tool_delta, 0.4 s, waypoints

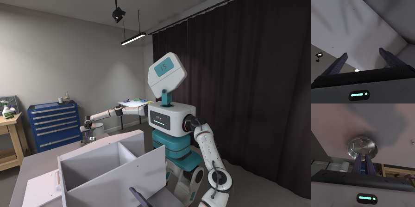R -727 610 1243, -33 85 40, -77 0 -64, 13. L -156 544 442, -66 2 75, -53 70 -48, 128. Base. Camera 703, -1 22 98, 100 3 0

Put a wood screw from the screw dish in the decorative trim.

R490460498502500503500 L500500500 B500500500
